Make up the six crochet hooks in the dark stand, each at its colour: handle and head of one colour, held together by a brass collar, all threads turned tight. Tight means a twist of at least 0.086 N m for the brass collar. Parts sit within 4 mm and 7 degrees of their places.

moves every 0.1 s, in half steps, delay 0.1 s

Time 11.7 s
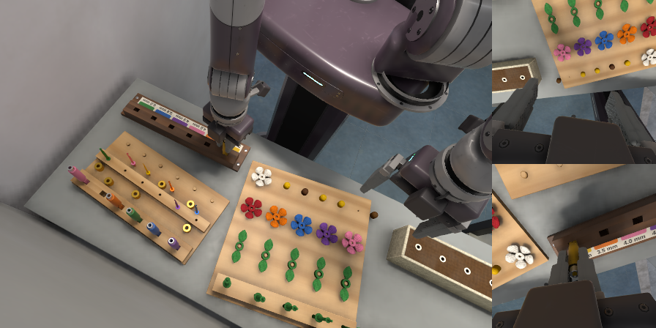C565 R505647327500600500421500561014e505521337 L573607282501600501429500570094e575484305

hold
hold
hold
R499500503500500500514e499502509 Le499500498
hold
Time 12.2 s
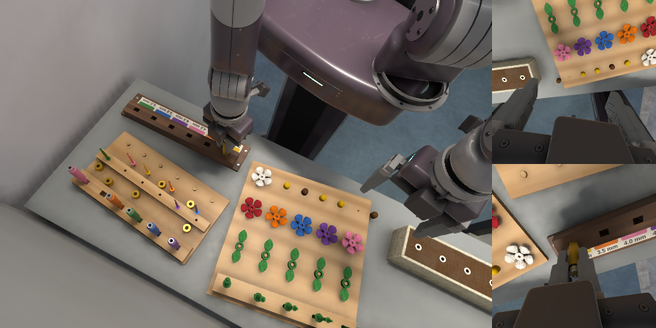C565 R505647327500600500421500561026e505521338 L573607281501600501429500570094e575484305

hold
hold
R501494502
R501476502
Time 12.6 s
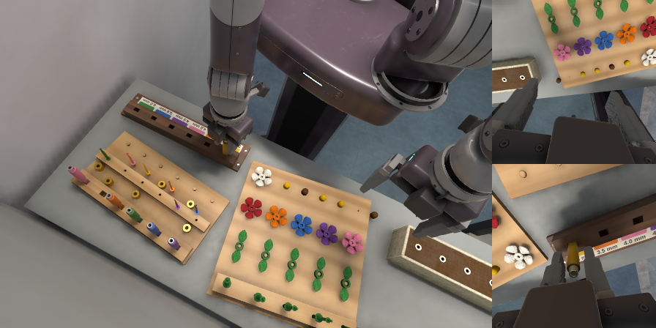C565 R505647327500600500421500561028e505521338 L573607282501600501429500570094e575484305

R498454501
R493424499
R483404492
R456414473
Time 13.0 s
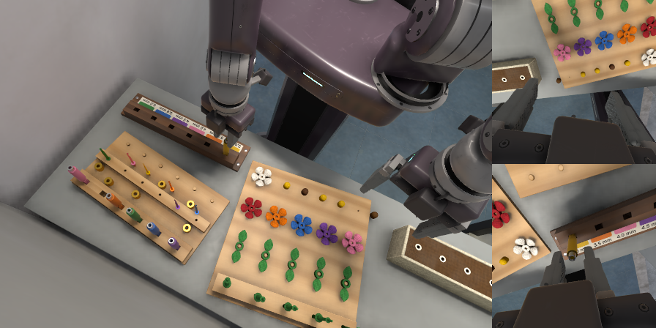C565 R503632326500600499421500561028e505508345 L573607282501600501429500570094e575484305

R424440454
R402472440
R394498435
R392514435
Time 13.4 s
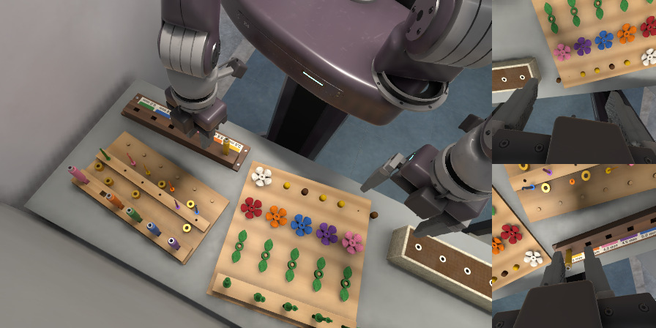C565 R486625315501600500421501561028e494506346 L573607282500600500429500570094e575484305

R394518436500500500500
R394518436
R394518436
R395520438
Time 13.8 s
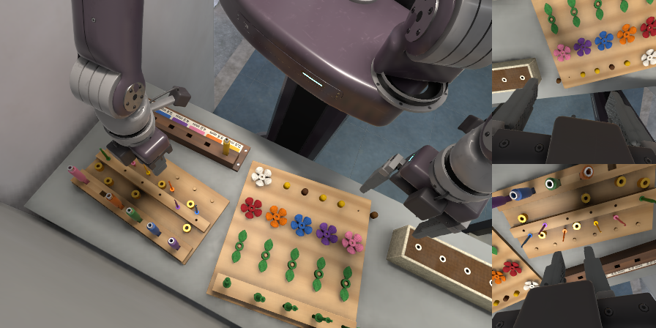C565 R464628302501600501421501561028e482516340 L573607282501600500429500570094e575484305

R403524441
R427528457
R454530474
R480520489
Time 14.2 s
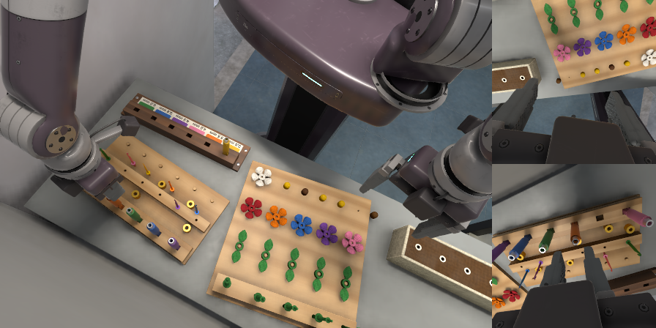C565 R448634292501600501421501561028e473529335 L573607281501600501429500570094e575484305

hold
hold
hold
R499508503
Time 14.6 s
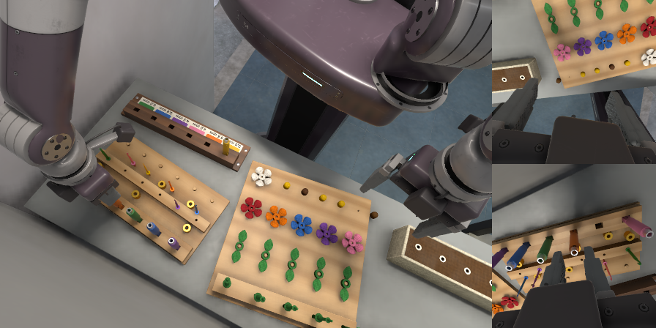C565 R448635292500600500421500561028e473530335 L573607282501600501429500570094e575484305

R499522503
R499542503
R501556502
R501546502
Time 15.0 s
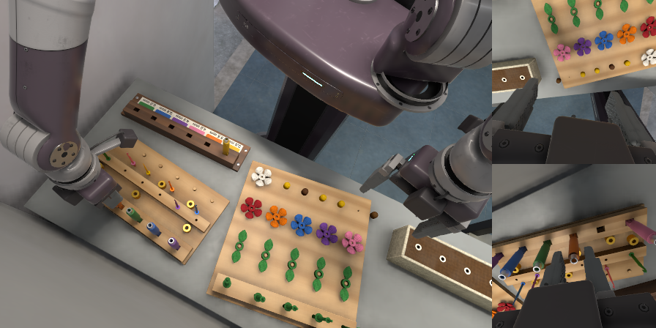C565 R447643292501600500421500561028e472536333 L573607282501600501429500570094e575484305

R501526502
hold
hold
hold
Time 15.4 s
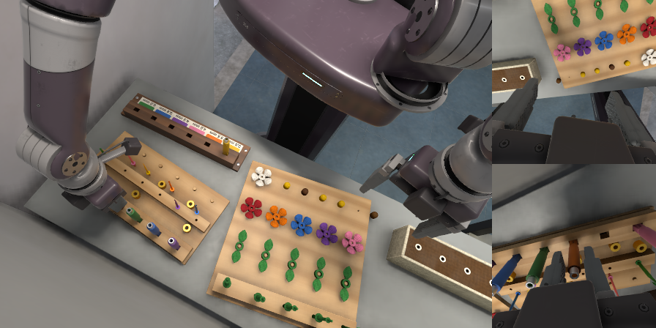C565 R447647292500600500421500561028e471539332 L573607282501600501429500570094e575484305

R501498502500500500472
hold
hold
hold
